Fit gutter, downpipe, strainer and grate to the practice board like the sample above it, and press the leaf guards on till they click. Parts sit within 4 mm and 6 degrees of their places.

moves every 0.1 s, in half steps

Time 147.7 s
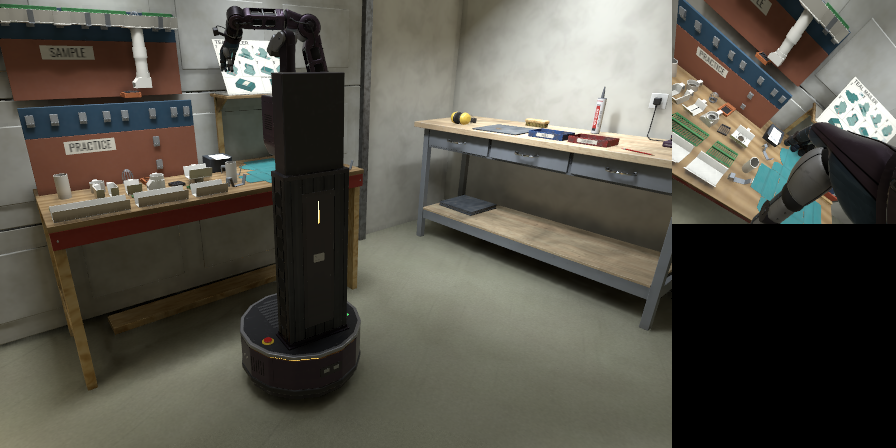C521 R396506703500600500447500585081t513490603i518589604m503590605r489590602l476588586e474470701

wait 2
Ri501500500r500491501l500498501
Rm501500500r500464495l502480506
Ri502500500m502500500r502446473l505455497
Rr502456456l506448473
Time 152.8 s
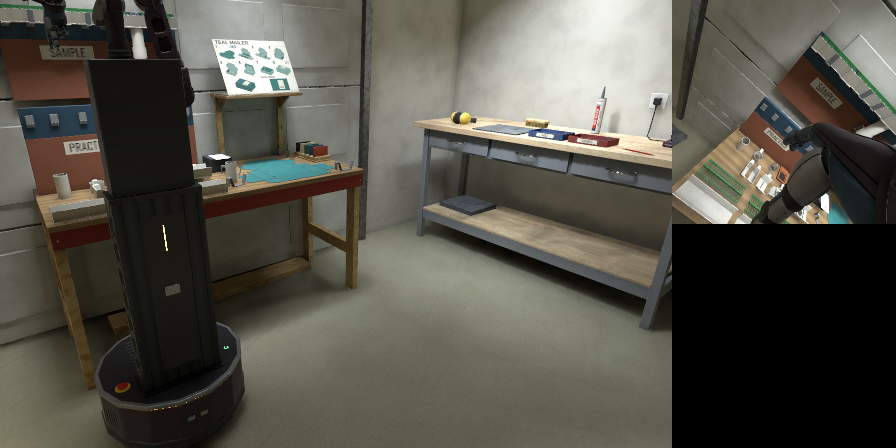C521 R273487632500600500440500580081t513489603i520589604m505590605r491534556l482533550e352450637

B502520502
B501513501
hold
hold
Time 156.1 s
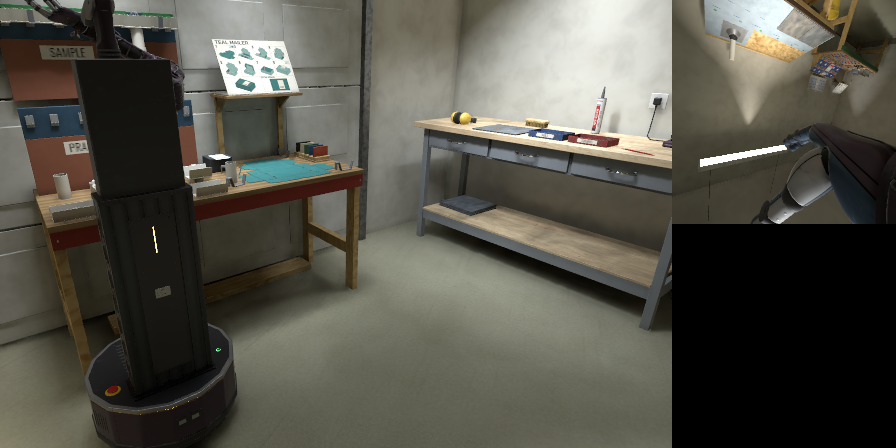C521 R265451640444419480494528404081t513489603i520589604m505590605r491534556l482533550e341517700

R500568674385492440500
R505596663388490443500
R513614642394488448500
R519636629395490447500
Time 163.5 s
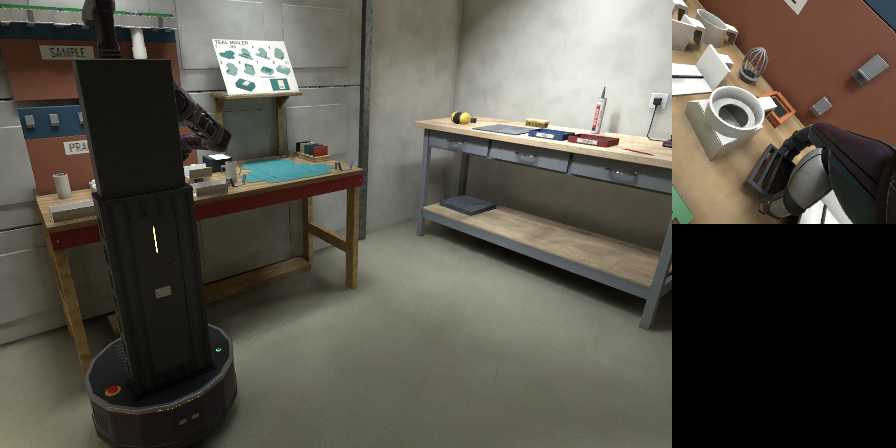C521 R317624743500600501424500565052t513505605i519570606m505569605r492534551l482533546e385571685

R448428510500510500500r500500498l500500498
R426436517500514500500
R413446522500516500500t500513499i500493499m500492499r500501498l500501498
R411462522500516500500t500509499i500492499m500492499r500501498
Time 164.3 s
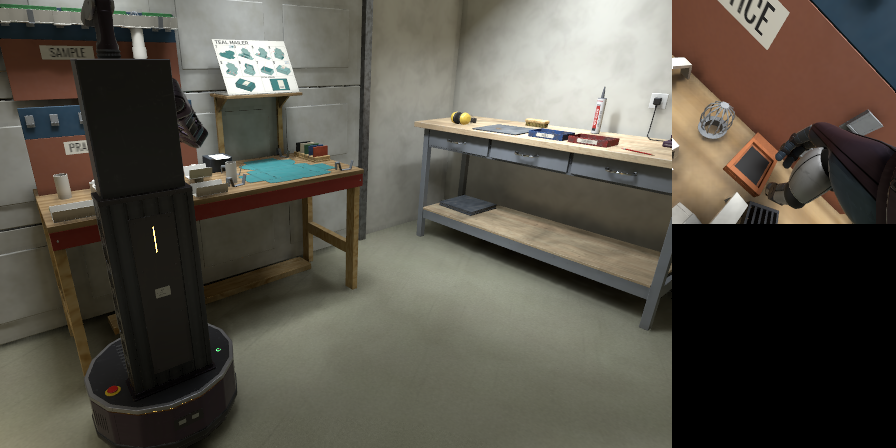C521 R291611749500600500436500577025t513520605i520558606m505557605r492534555l482532550e360568691

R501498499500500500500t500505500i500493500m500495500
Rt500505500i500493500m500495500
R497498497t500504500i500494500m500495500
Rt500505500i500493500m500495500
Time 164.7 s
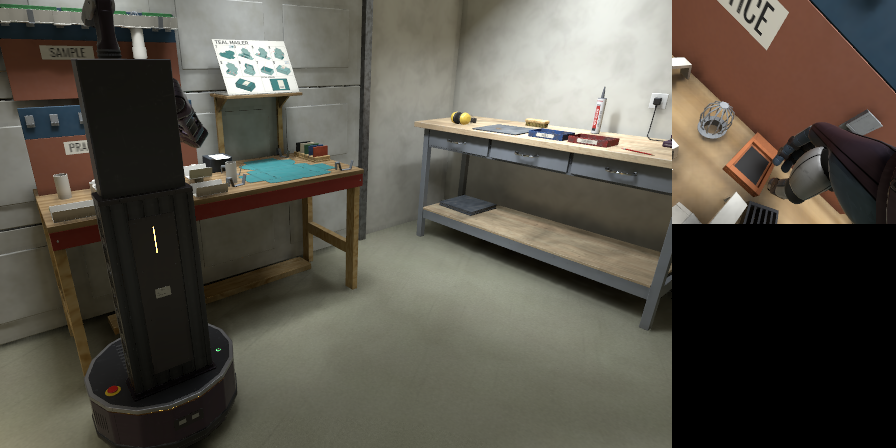C521 R291610749500600500436500577013t513525605i520550606m505551605r492534555l482532550e360568691

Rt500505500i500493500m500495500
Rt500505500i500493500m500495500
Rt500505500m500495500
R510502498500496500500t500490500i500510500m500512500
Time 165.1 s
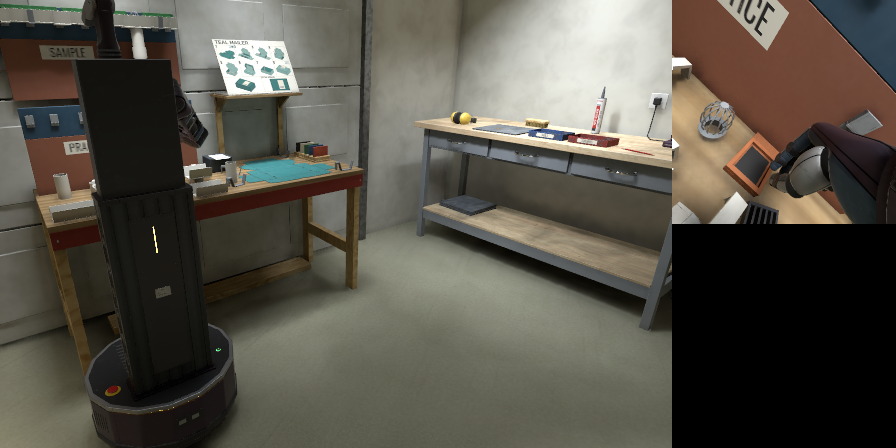C521 R291610749500600500436500577001t513531605i520543606m505545605r492534555l482532550e360568691

R528510501500486500500t500477500i500525500m500525500
R547520504501478501500t500468500i502534500m500531500
R558530507501472501500i499528499m500525500
R557538505500472500500m500514499
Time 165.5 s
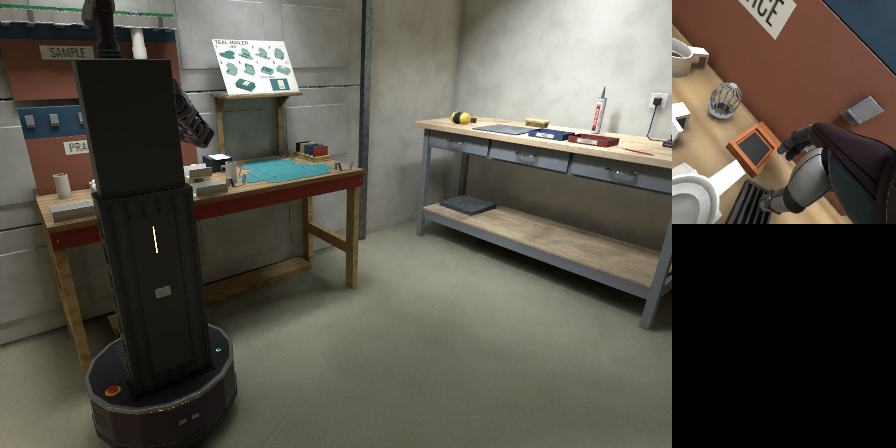C521 R300615750500600500426500567059t513503605i521574606m505575606r492534555l482532550e368568691

R546540503500478500500
R530538503500486500500
R514528499
R503518497501498499500
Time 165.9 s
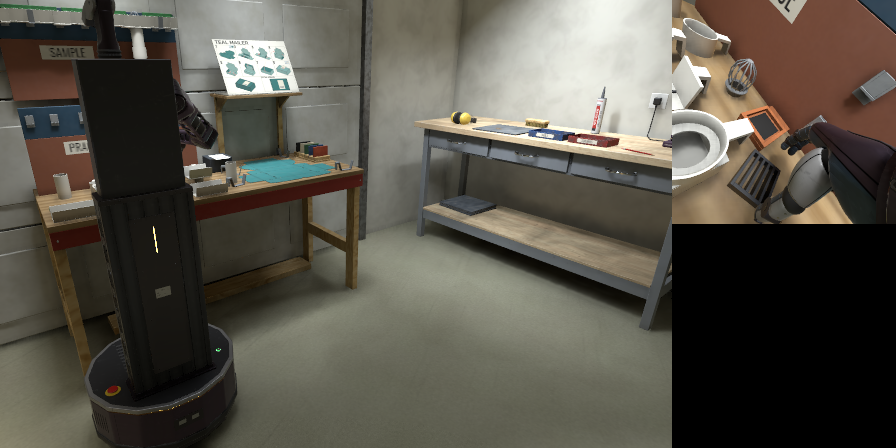C521 R307622751499600500418500558070t513498605i520580606m505581605r492534555l482532550e370569690

R500510497
R499504499500500500500
hold
hold
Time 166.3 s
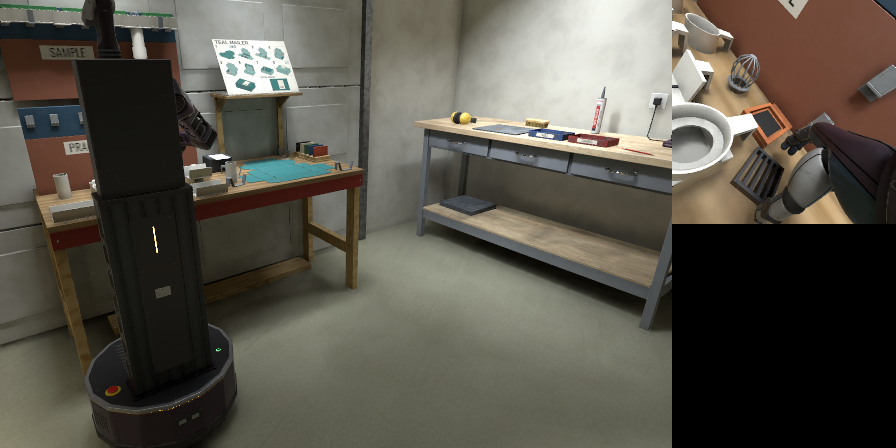C521 R307624751500600500418500558070t513498605i520580606m505581605r492534555l482532550e370570690

R500498497
hold
R500502497
R500512500
R499520499
R499524499
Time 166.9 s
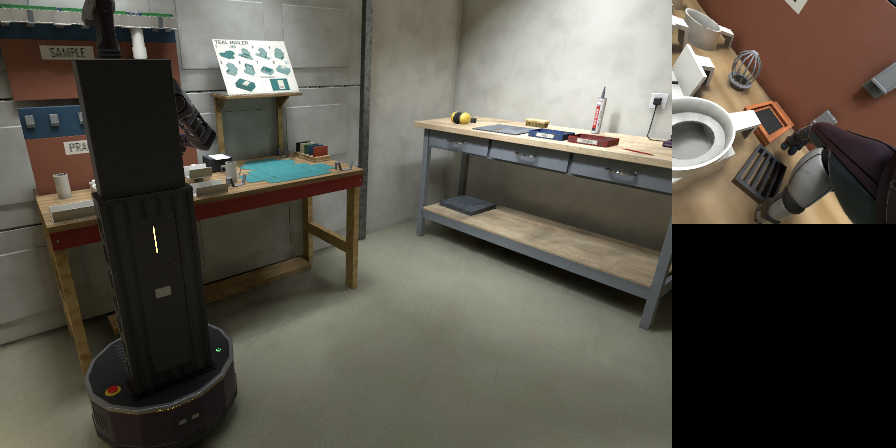C521 R307627751500600500418500558070t513498605i520580606m505581605r492534555l482532550e369570689

R500524497
R500520497
R500512497
hold
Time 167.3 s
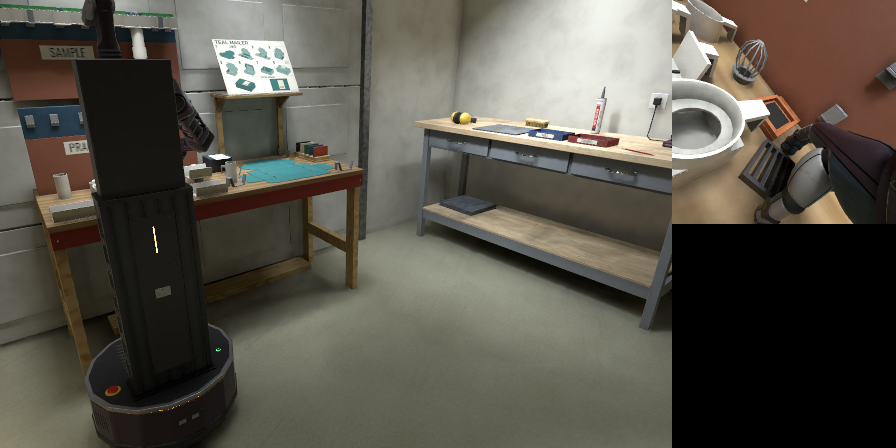C521 R307631751500600500418500558070t513498605i520580606m505581605r492534555l482532550e367572688

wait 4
R501498499
hold
hold
hold
Rt500504500i500496500m500495500
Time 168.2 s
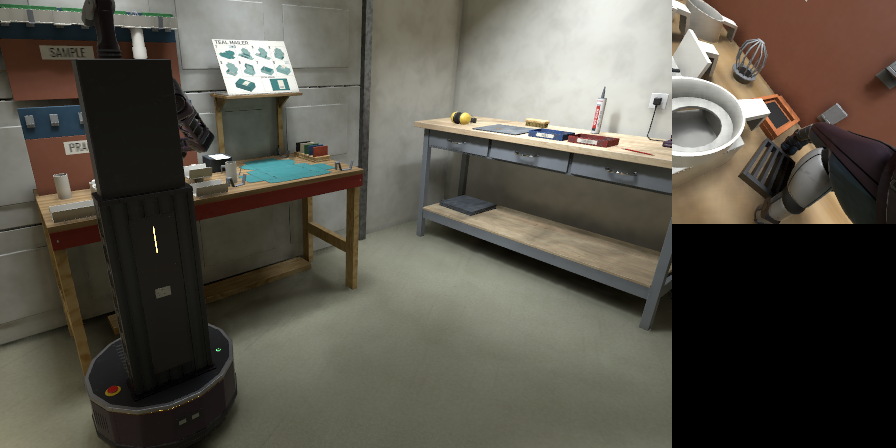C521 R307631751500600500418500558070t513498605i520580606m505581605r492534555l482532550e367572688

hold
Rm500495501
Rt500503500i500496500m500495501
Rt500503500i500496500m500495500
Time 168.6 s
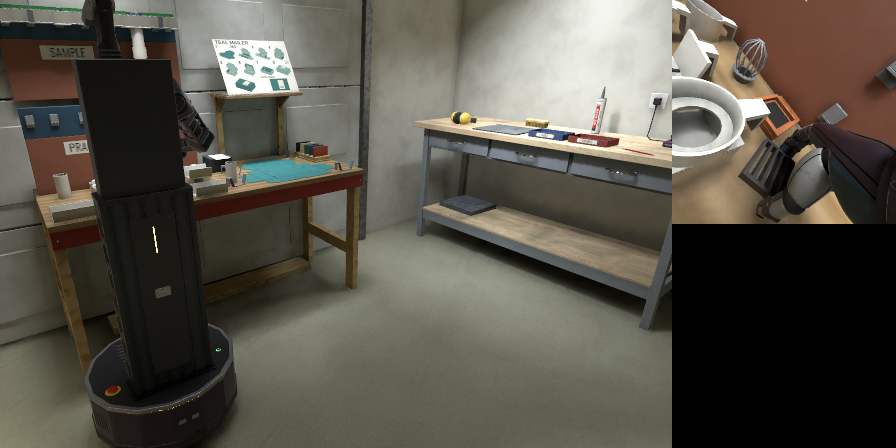C521 R307631751500600500418500558060t513502605i519576606m505575606r492534555l482532550e367572688

Ri500496500m500495500
Rt500503500i500496500m500495500
Rt500503500i500496500m500495500
Rt499498500i500496500m500500499
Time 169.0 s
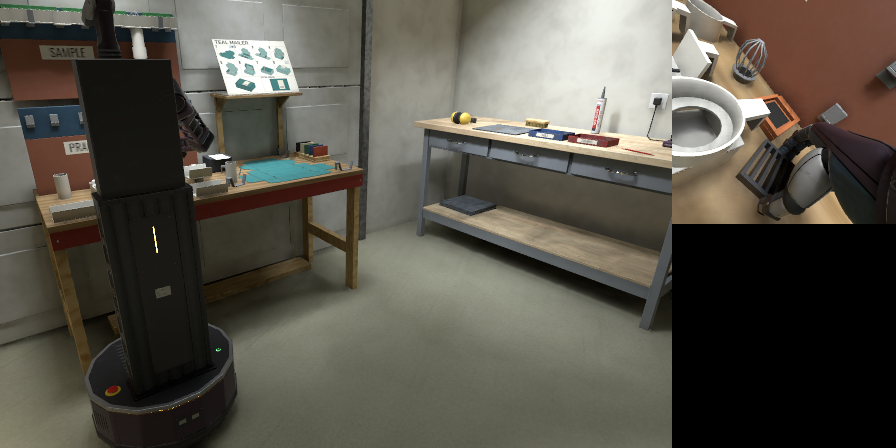C521 R307631751500600500418500558054t513504605i519571606m505570606r492534555l482532550e367572688

Rt499501500i501500500m500499499
Rt500507500i500499500m500497499r500500499l501501499
Rt501513500i500497500m500494500r500500497l501500498
R500488497t501513500i499496500
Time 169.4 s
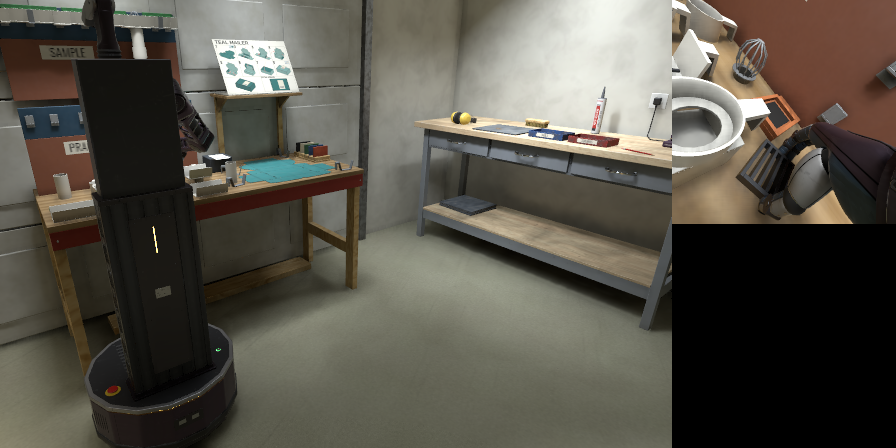C521 R307631751500600500418500558052t513505605i520570606m505570605r492534553l482533549e367572688

R500472497i500494500m500493499l501500498
R499448499m500492498r500500498l501500498
R494426498500502500500r500500498
R481418497500508500500t501512499r500500498l500500498
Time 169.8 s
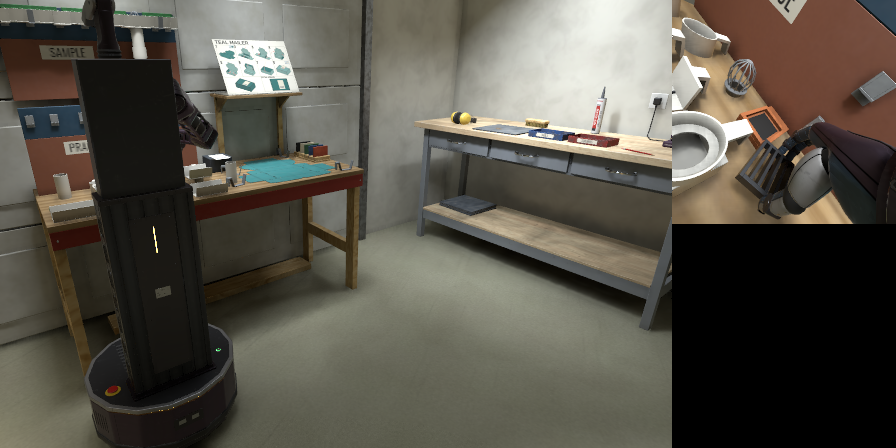C521 R306619751500600500419500559052t513505605i520570606m505569605r492534551l483533547e370569690

R456430498500520500500
R433454500500530500500m500494499r500500498l500500498
R421484499500534500500
R424514502500532500500
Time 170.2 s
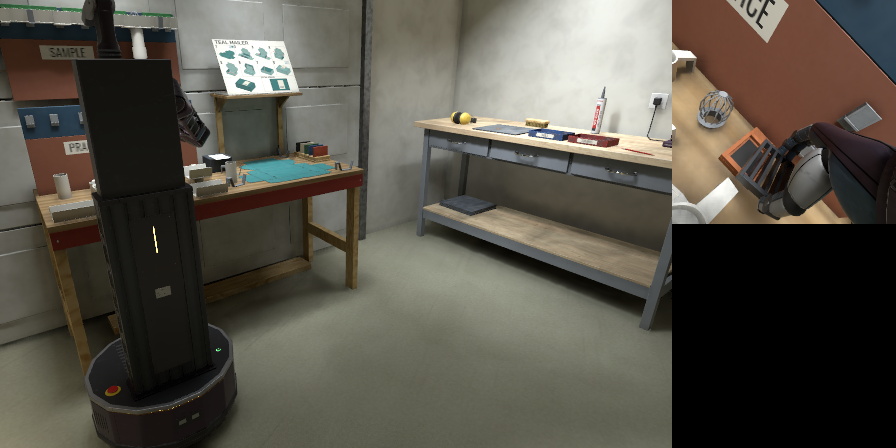C521 R292612752500600500433500575052t514505605i520570606m506569605r492533549l483533545e362567692

R442546505500522500500i499495499r500501498l500501499
R465558506500512500500
R482546508
R492528506
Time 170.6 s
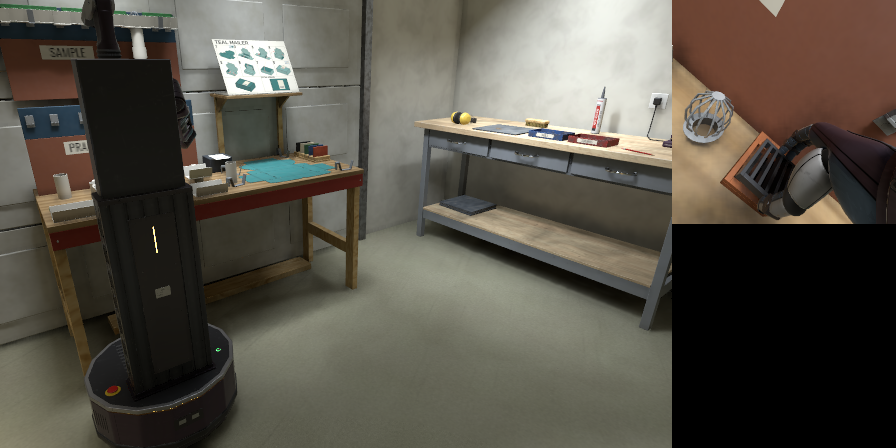C521 R286622753500600499440501580052t514505605i520570605m505569605r492534548l482534544e349568689

R496514504503500500500
R499506501r499501499l500501499
R499502499
hold
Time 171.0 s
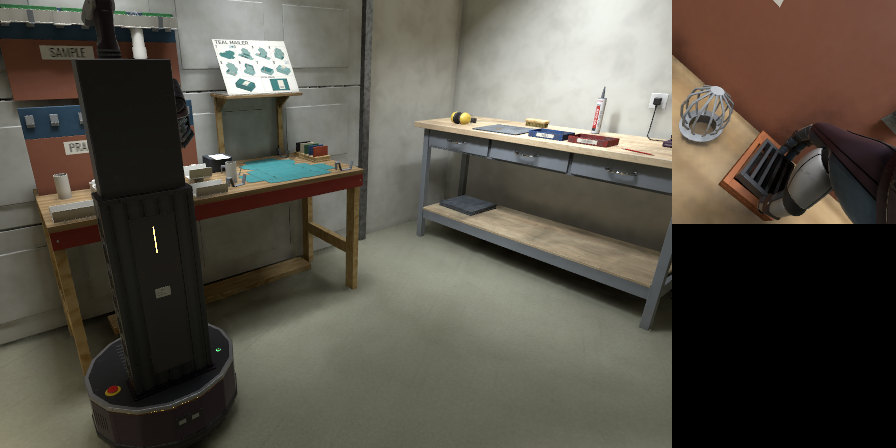C521 R285624754500600500440500580052t514505605i520570605m505569605r491535547l482535543e346568689

hold
hold
R499502499507498498500
R497504500513496498500
R497504500514494496500
